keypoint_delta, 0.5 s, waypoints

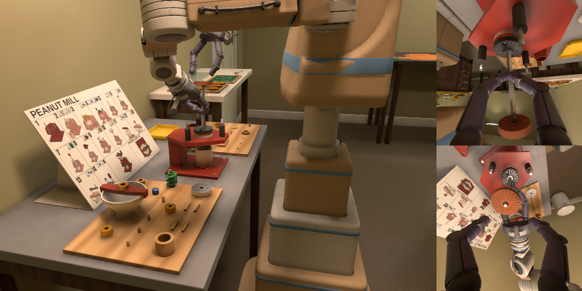R -52 156 1013, -30 89 -34, 71 -3 -70, 71, tips 0 -44 146, 0 44 147. L -59 279 994, 35 71 62, -87 0 49, 0, tips 0 6 145, 0 -5 146. Base. Camera 478, -1 37 93, 100 2 0

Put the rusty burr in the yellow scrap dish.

R501503510497501495505496490t500501500i500500500 L500499500500501500500501500t500493497i500511495 B500500500
